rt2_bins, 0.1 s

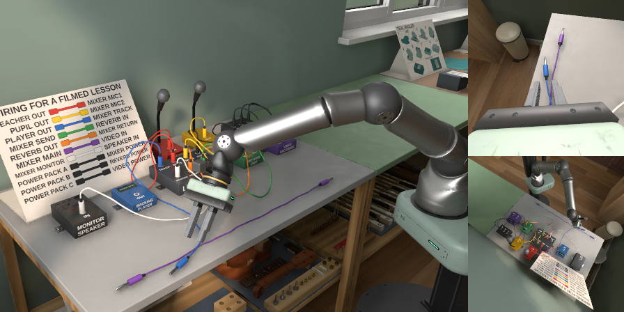R 794 66 53, 47 44 -76, 68 -73 0, 24. Base. Camera 994 938 687, -28 -86 -43, -95 30 3

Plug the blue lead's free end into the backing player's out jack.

0 130 130 127 128 128 128 200 128 128 128
